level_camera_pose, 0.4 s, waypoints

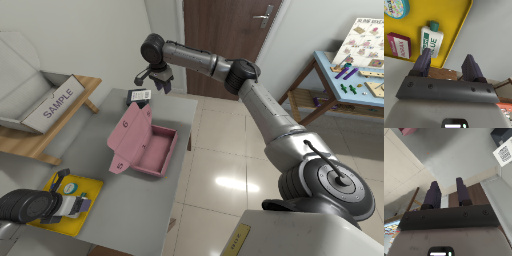R -131 412 470, 2 100 0, -84 2 54, 35. L -436 563 3, 0 100 0, 100 0 -2, 68. Base. Camera 640, 0 85 52, 100 0 0
R467603368502600500416502554035 L391641251500600500600500498068 B500500500

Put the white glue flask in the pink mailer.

R467603367502600500416502554035 L381642250500600500598500483068
